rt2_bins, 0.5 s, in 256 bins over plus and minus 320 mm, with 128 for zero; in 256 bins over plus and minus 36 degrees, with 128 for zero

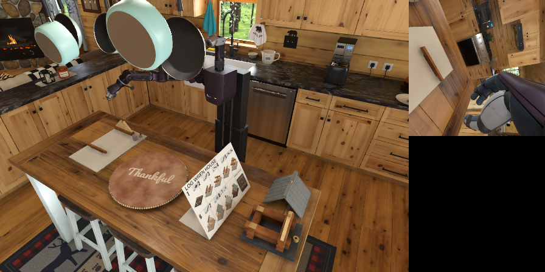R 578 -541 1219, 22 -48 -85, 97 23 13, 26, tips 13 21 104, 20 59 105, 5 59 105, -8 33 55, -18 33 50. Base. Camera 1289 1076 2043, -58 -58 -58, -70 72 -1

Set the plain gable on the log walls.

0 121 135 90 137 140 128 183 128 126 128 128 128 129 128 128 129 128 128 128 128 128 128 128 128 128
